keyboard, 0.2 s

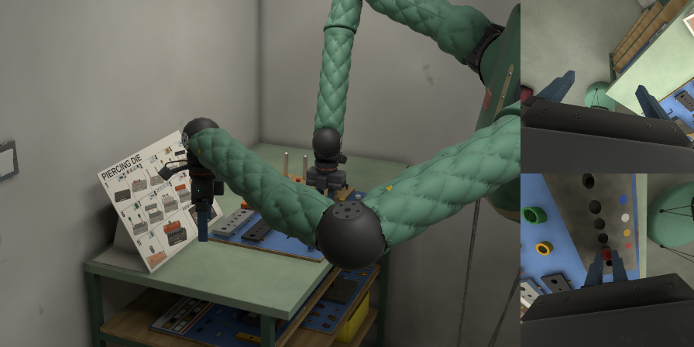R 191 893 2061, 0 100 0, 91 0 -42, 16. L -129 712 1552, 0 100 0, 0 0 100, 110. Base. Camera 960, 0 35 94, 100 0 0

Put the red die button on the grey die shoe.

R> f4 x16
